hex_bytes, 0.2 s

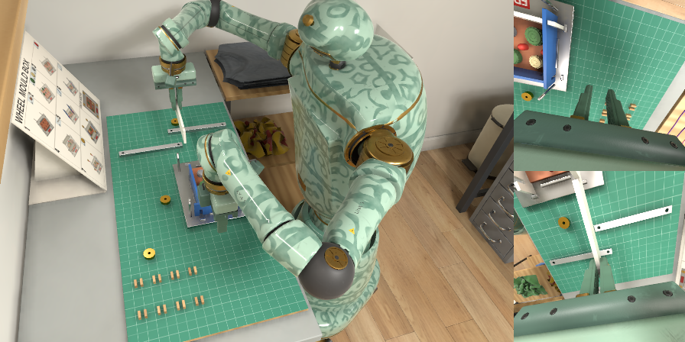R -183 737 999, 0 100 0, -96 0 -29, 5. L -34 752 594, 0 100 -1, 30 -1 -96, 24. Base. Camera 867, 4 70 71, 100 -6 0

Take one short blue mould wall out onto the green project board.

800800800800800800FFF8355998B7800800800C7D800800800
